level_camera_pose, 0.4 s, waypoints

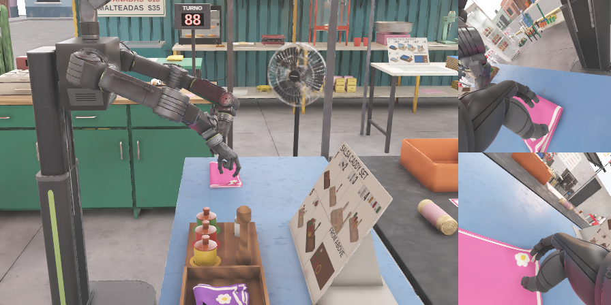R -4 631 1726, -3 100 1, 93 4 -38, 39, tips 12 13 104, 20 65 105, 5 65 105, -8 34 56, -17 33 50. L -48 604 1923, 1 100 4, 42 -4 91, 40, tips 12 -13 105, 20 -66 106, 5 -65 105, -8 -34 55, -18 -33 50. Base. Camera 670, 0 31 95, 100 0 0
R499658681497600501593504462039t500500500i500500500m500500500r500500500l500500500 L488651731501600504542496591040t500500500i500500500m500500500r500500500l500500500 B500500500

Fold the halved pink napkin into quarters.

Rm500499500 L488658731502600503545497589040
